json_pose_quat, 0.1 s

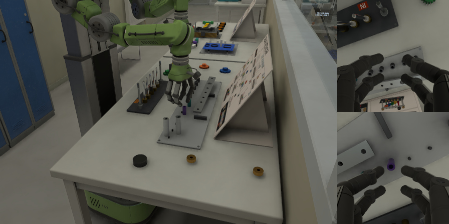R 452 -172 66, -1 0 -100, -29 -96 1, 25, tips 18 -21 147, 18 21 147, -18 21 146, -18 -21 147. L 343 71 171, 0 0 -100, 18 98 0, 29, tips 18 22 146, 18 -23 147, -18 -22 146, -18 22 146. Base. Camera 848 -1028 544, -41 77 -49, 89 45 -3
{"right": {"position": [0.452, -0.172, 0.066], "rotation": [0.003, 0.989, -0.149, -0.002], "gripper": 0.025, "thumb": [0.018, -0.021, 0.147], "index": [0.018, 0.021, 0.147], "middle": [-0.018, 0.021, 0.146], "ring": [-0.018, -0.021, 0.147]}, "left": {"position": [0.343, 0.071, 0.171], "rotation": [0.001, -0.091, -0.996, 0.002], "gripper": 0.029, "thumb": [0.018, 0.022, 0.146], "index": [0.018, -0.023, 0.147], "middle": [-0.018, -0.022, 0.146], "ring": [-0.018, 0.022, 0.146]}, "base": [0.000, 0.000, 0.000]}

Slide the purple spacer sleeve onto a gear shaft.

{"right": {"position": [0.453, -0.169, 0.065], "rotation": [0.000, 0.989, -0.145, -0.001], "middle": [-0.018, 0.020, 0.146]}, "left": {"position": [0.350, 0.082, 0.170], "rotation": [-0.001, -0.132, -0.991, -0.001], "thumb": [0.018, 0.023, 0.146], "index": [0.018, -0.022, 0.147], "middle": [-0.018, -0.023, 0.146]}}
